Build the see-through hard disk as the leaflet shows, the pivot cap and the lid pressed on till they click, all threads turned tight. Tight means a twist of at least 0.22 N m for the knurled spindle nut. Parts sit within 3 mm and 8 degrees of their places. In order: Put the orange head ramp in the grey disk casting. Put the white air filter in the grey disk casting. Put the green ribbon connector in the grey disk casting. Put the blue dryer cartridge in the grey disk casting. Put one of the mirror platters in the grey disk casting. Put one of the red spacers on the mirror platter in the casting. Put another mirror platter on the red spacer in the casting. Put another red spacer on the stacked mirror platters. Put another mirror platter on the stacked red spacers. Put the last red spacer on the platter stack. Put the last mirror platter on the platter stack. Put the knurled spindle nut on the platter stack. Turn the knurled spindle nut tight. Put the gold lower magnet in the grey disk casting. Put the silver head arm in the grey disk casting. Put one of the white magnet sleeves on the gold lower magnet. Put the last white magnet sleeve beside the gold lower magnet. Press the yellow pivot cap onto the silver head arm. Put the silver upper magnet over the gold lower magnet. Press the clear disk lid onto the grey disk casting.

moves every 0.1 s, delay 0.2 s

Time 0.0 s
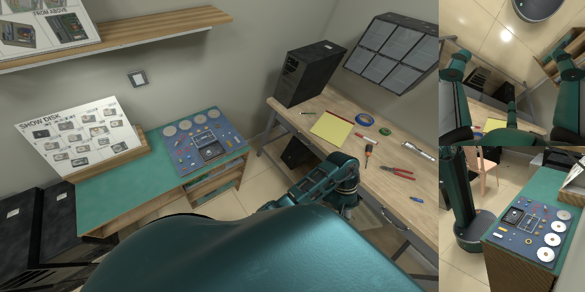C555 R603665295500600500439500580148t500416653i573542653m427542653e541630275 E463555

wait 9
R499500501
R497501504500499500500t500506500i495497500m505497500
R493502509500496500500t500512500i490494500m510494500
R483504522500492500500t500511500i490494500m510494500
R472507535500488500500t500509500i491495500m509495500
R462510542500484500500t500506500i491495500m509495500
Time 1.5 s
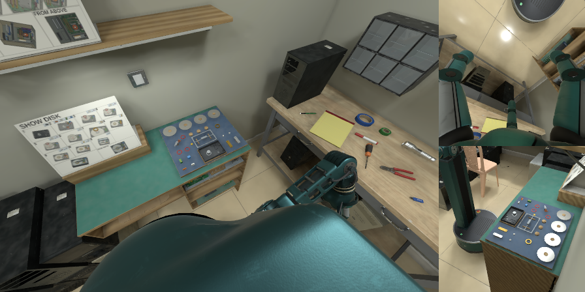C555 R601666298500600500436500577134t500425653i565538653m435538653e538631276 E463555

R457510544500482500500t500505500i491495500m509495500
R453510542500482500500t500505500i491495500m509495500
R452510538500482501500t500507500i491495500m509495500
R450510534501482501500t500508500i491495500m509495500
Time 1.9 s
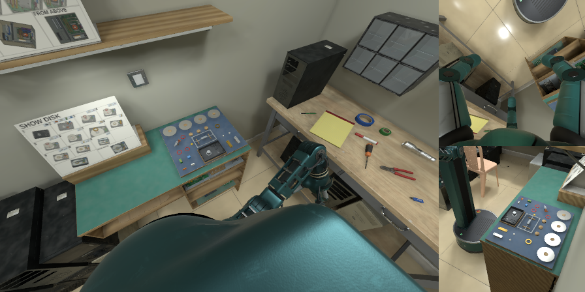C555 R585669315500600500420500560112t500433653i555532653m445532653e527635281 E463555

R449509532501482501500t500508500i490494500m510494500
R448509528500482500500t500508500i490494500m510494500
R447509524500482500500t500508500i490494500m510494500
R446508521501482501500t500508500i490494500m510494500
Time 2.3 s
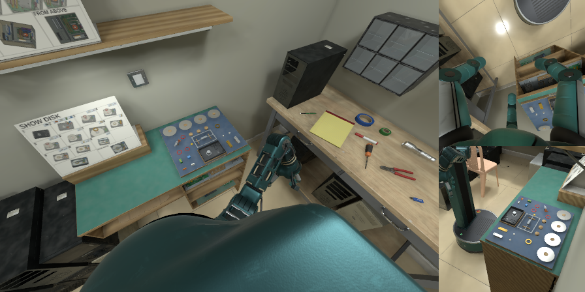C555 R563674330500600500407500537089t500442653i544525653m456525653e514639283 E463555

R446508518501482501500t500508500i489494500m511494500
R445508513500482501500t500511500i489494500m511494500
R446507510500482501500t500512500i489494500m511494500
R446507507500482501500t500513500i495497500m505497500
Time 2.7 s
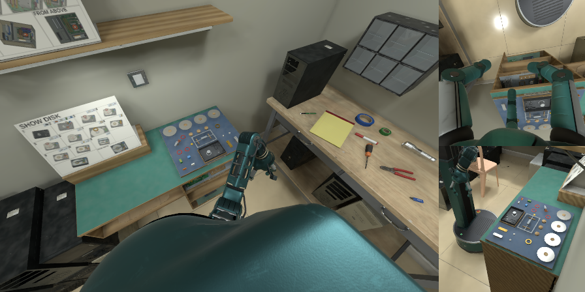C555 R540677338500600500401500511064t500452653i532518653m468518653e503642280 E463555

R446507504500482500500t500513499i496497499m504497499
R447507500500482500500t500504499i497498499m503498499
R448507497500482501500t500508497i486492495m514492495
R448506494500482501500t500502500i499499500m501499500
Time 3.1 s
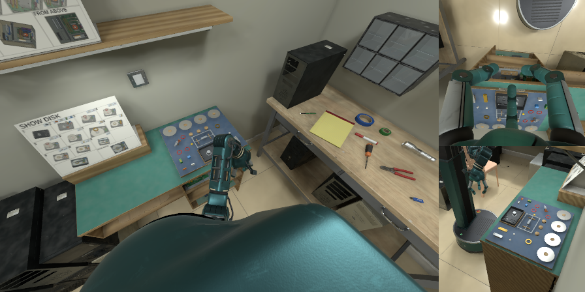C555 R517680341501600499401500484042t500468653i524514653m476514653e494645275 E463555

R449505491500482501500t500503501i502501501
R451505488500482501500t500501501
R453505485500482501500t500504499i496498498m504498498
R455505483500482501500t500502500i501501500m499501500
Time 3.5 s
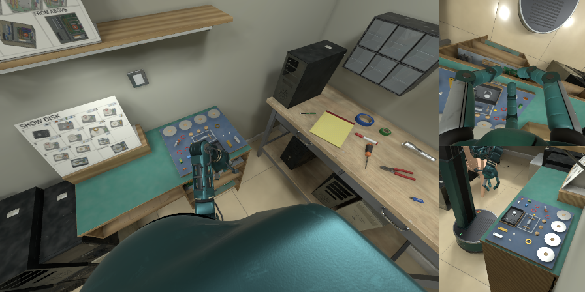C555 R495683338500600499409500459034t500471652i521512652m479512652e489647268 E463555

R457505480500482501500
R458504478500482501500
R460504476500482501500m498501501
R463503474500483501500
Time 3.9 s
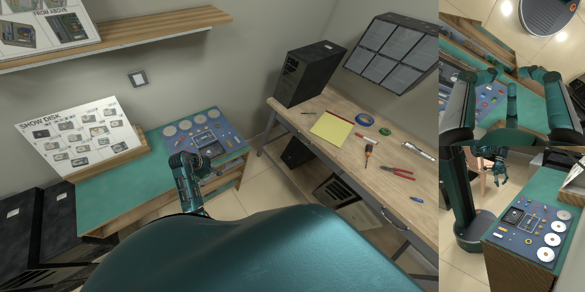C555 R476685330500600500423500436034t500474652i521512652m479512652e486649260 E463555

R466503473500483500500
R468503471500482500500
R470502470500482501500
R473502471499483501500
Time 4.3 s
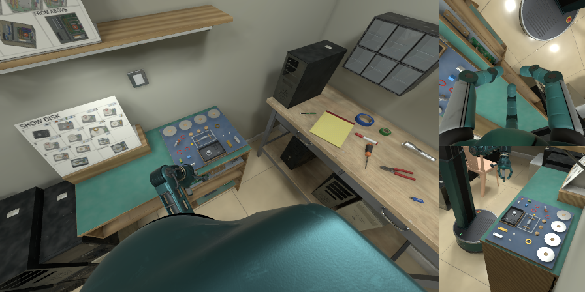C555 R460686319501600500442501418035t500474652i522513652m478513652e486651253 E463555

R477502472499484501500
R483501475499487501500
R487501480500490501500
R491501485500492500500
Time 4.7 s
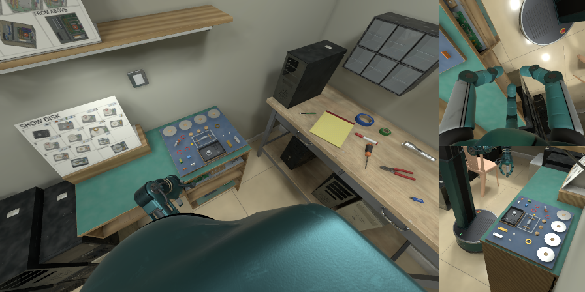C555 R450687306500600500464500407035t500474652i522513652m478513652e489651247 E463555

R494500490500494500500
R497500495
R498500498
hold
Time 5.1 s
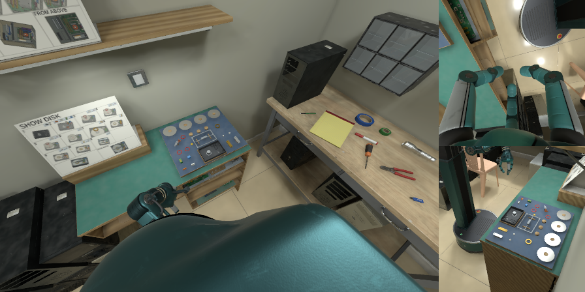C555 R446687301500600501474501403035t500474652i522513652m478513652e491651246 E463555

hold
hold
E508500
E531499
E564499
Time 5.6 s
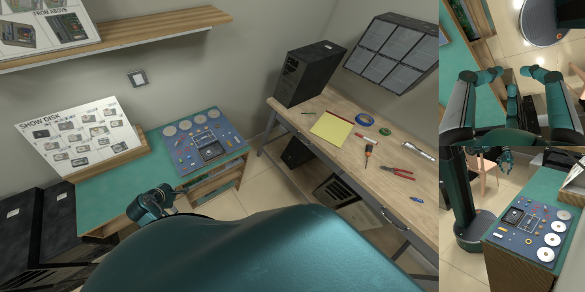C555 R446687300500600500474500403035t500474652i522513652m478513652e491651246 E463555

E596498
E618498
E624498
E612498
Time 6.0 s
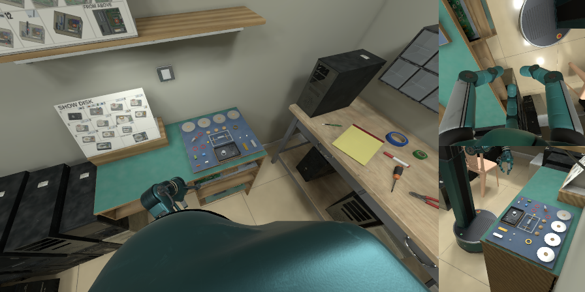C555 R466687313500600500449500414035t500474652i522513652m478513652e494651248 E479554

E584499
hold
hold
hold
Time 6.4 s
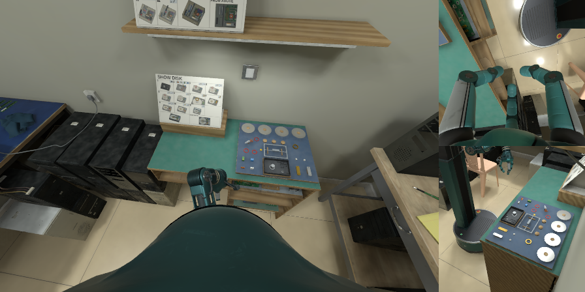C554 R504687320500600500417500445035t500474652i522513652m478513652e501651249 E504554

hold
hold
hold
hold
B500500499
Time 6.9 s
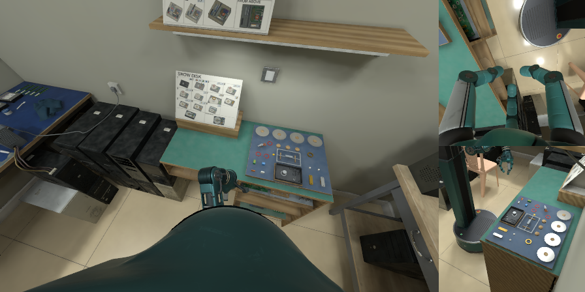C554 R508687320500600500414500449035t500474652i522513652m478513652e502651249 E507554

B501500494
B501500485
B502500476
R501500500 B503500467
B504500459
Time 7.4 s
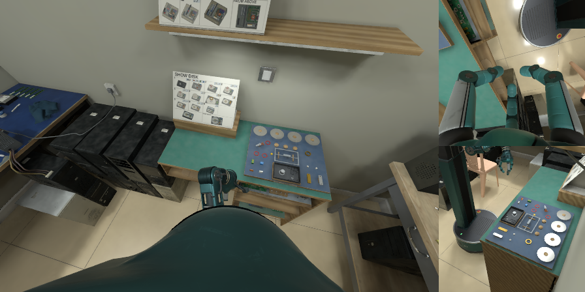C554 R508687320500600500414500449035t500474652i522513652m478513652e502651249 E507554

B505500451
B506500445
B506500438
R501500500 B506500432
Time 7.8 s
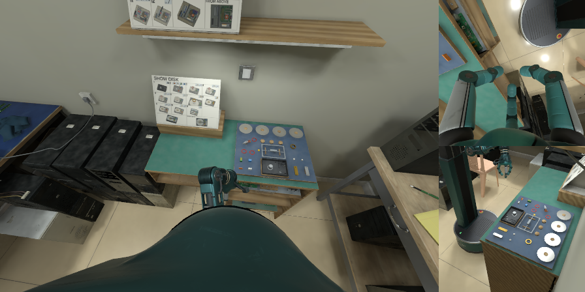C554 R508687320500600500414500449035t500474652i522513652m478513652e502651249 E507554

B507500427
B507499424
B508499420
B508499418
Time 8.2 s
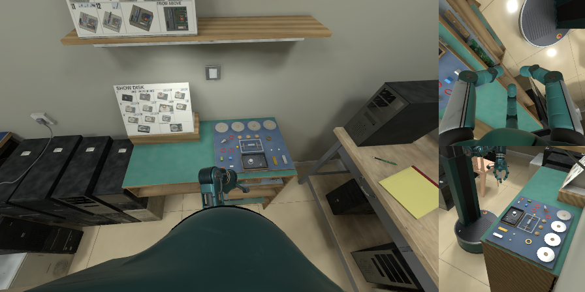C554 R508687320500600500414500449035t500474652i522513652m478513652e502651249 E507554

B508499416
B508499416
B508499416
B508499417
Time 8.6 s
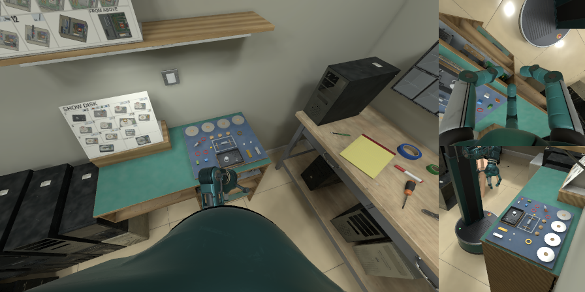C554 R508687320500600500414500449035t500474652i522513652m478513652e502651249 E507554

B508499420
B508499423
B507499428
B506499432
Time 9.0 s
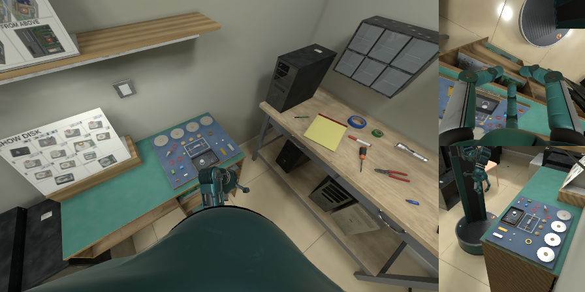C554 R508687320500600500414500449035t500474652i522513652m478513652e502651249 E507554

B506499438
B505500445
B504500452
B504500459
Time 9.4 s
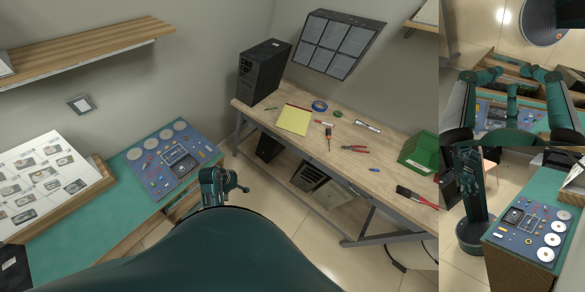C554 R508687320500600500414500449035t500474652i522513652m478513652e502651249 E507554

R499500500 B503500467
B502500476
B501500484
R499500499 B502500493
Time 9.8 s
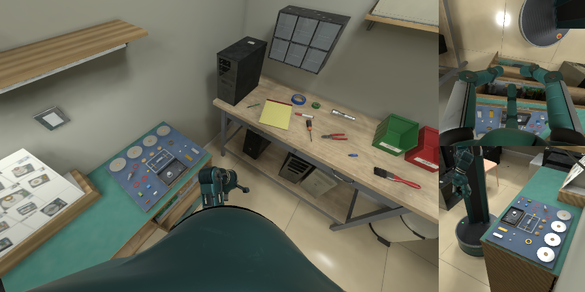C554 R508687320500600500414500449035t500474652i522513652m478513652e502651249 E507554

B507500499
B519500501
B533500501
B546500501
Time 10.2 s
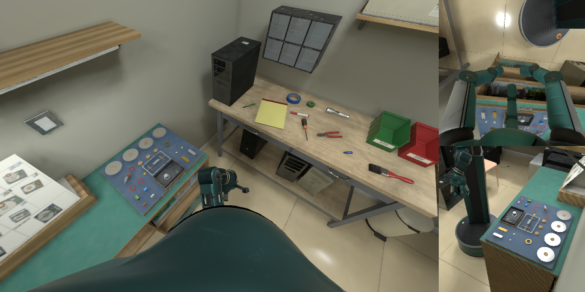C554 R508687321500600501414501449035t500474652i522513652m478513652e502652251 E507554

B555500500
B560500500
B561500500
B558500500
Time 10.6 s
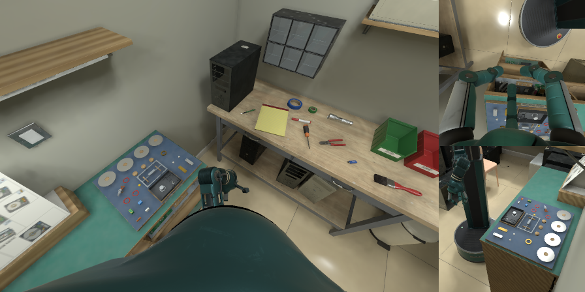C554 R508687319500600500414500449035t500474652i522513652m478513652e502651248 E507554

B551500500
B540500500
B526500500
B512500500
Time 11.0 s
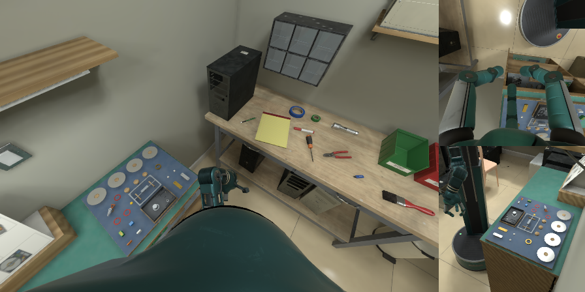C555 R508687319500600500414500449035t500474652i522513652m478513652e502651248 E507554

B503500504
B501500513
B502500524
R499500502500499500500 B504500535
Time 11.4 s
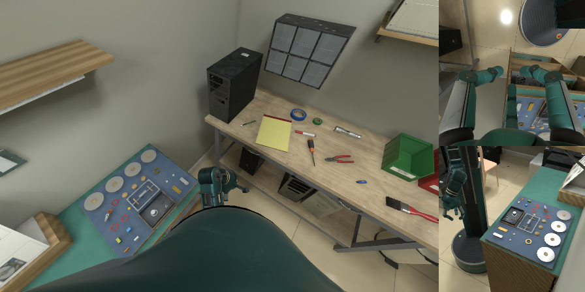C554 R508687320500600500414500449035t500474652i522513652m478513652e502651250 E507554

B506500546
B508500555
B509500563
B509500569
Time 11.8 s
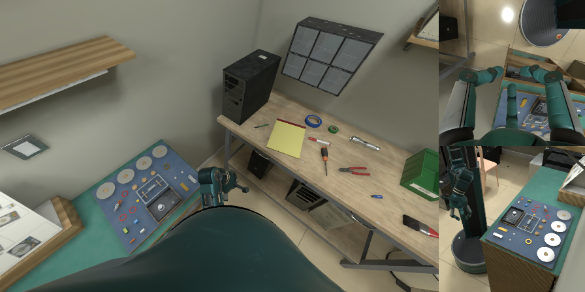C554 R507687319500600500415500448035t500474652i522513652m478513652e502651248 E507554

B509501575
B510501579
B511501581
B511501582
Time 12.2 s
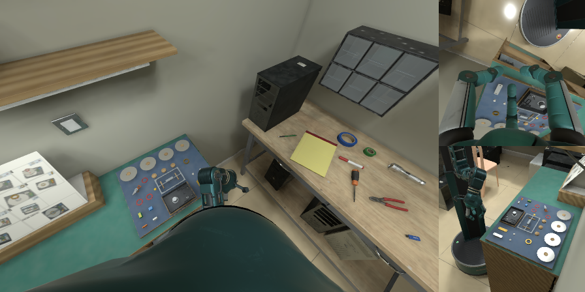C554 R507687320500600500415500448035t500474652i522513652m478513652e502651250 E507554

B510501582
R499500500 B510501579
B510501575
B509501570
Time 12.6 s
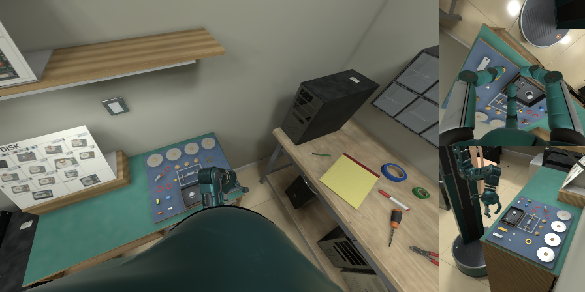C554 R507687320500600500415500448035t500474652i522513652m478513652e502651249 E507554

B508501564
B507501556
B506500546
R501500499 B505500536
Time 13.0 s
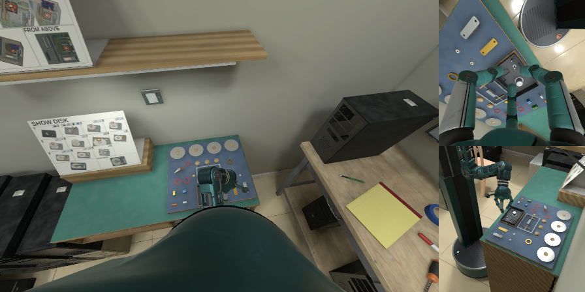C554 R507687320500600500415500448035t500474652i522513652m478513652e502651249 E507554

B504500527
B502500517
hold
hold
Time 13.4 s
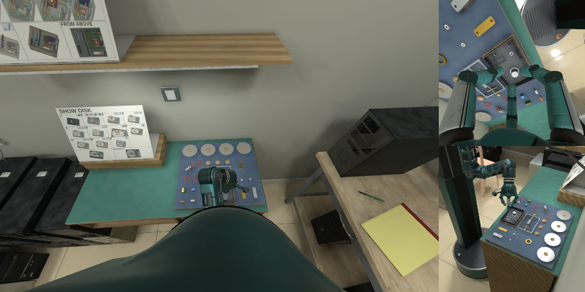C554 R508687320500600500415500448035t500474652i522513652m478513652e502651249 E507554

hold
R496501499 B500500500
R490502499
R476505497
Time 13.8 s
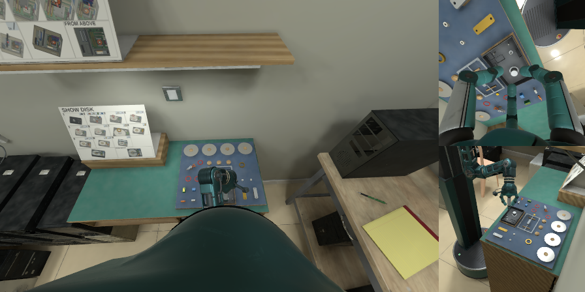C554 R507687320500600500415500448035t500474652i522513652m478513652e502651249 E507554

R462508494501499500500
R451513492502499500500
R447516491
R445518492501499501500
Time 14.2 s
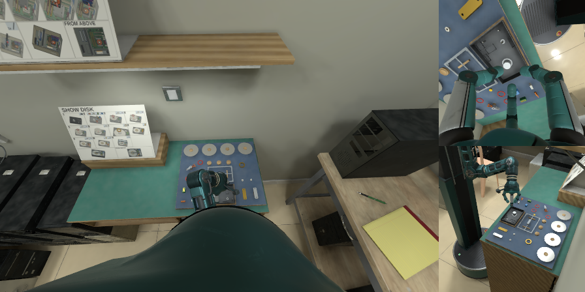C554 R493691317501600502415502447035t500474652i522513652m478513652e501651248 E507554

R446518492501499501500
R449517493501499501500
R453516493501499502500
R459513494
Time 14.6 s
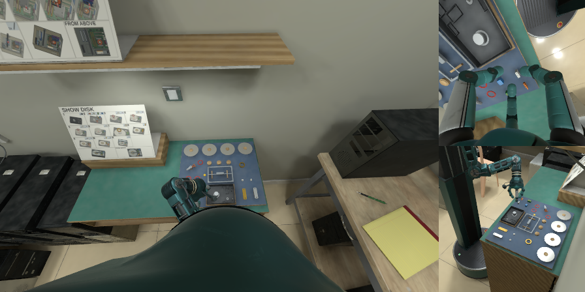C554 R470698314501600504416503446035t500474652i522513652m478513652e497651252 E507554

R467510495501500501500
R476507496
R484505497
R491502499
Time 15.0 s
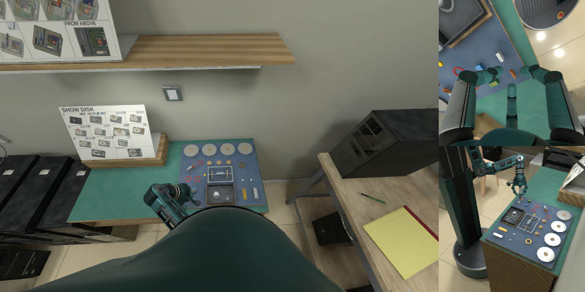C554 R456703312501600505416503446035t500474652i522513652m478513652e491650256 E507554

R497501500
hold
R500500500
hold
hold
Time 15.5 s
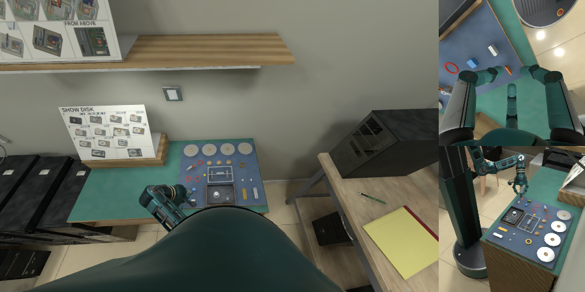C554 R453704311500600505416503446035t500474652i522513652m478513652e489650257 E507554

hold
R500502500
R499505500
R499511500
R499515501500501500500
R499516501
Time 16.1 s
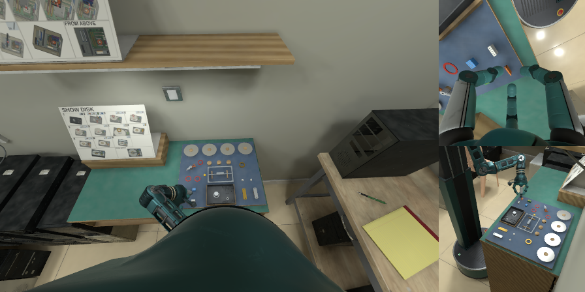C554 R453705311500600505416503446035t500474652i522513652m478513652e489650257 E507554

R499513500
R500508500
R500504500
hold
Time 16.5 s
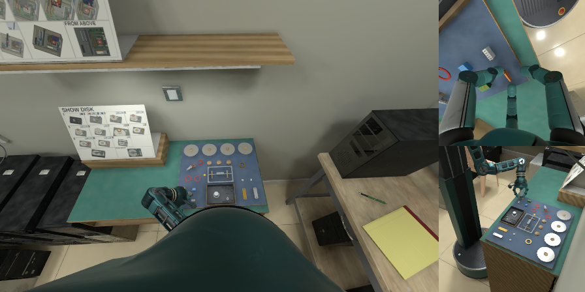C554 R453711311500600505415503447035t500474652i522513652m478513652e489650257 E507554

hold
hold
Rt500505500i496498500m504498500
hold
Rt500505500m504497500
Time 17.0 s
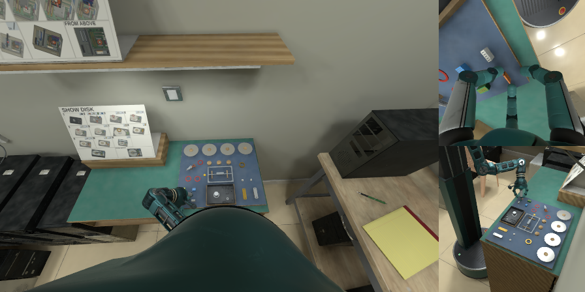C554 R453712311500600505415503447034t500475652i522513652m478513653e489650257 E507554

Rt500505500i496498500m504497500
Rt500505500i496498500m504497500
Rt500501500i499499500m501499500
Rt500501499i499499499m504498498
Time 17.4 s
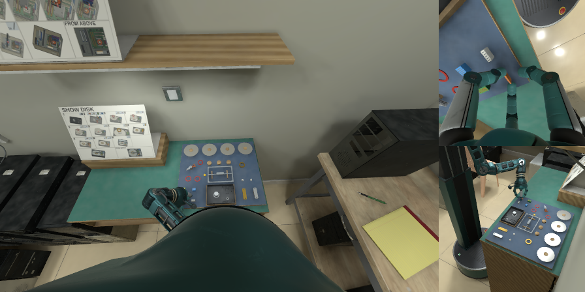C554 R453712312500600505415503447024t500480653i517510652m482511653e489650257 E507554

hold
R500499500
R500497500t500502499m502499499
R504491500
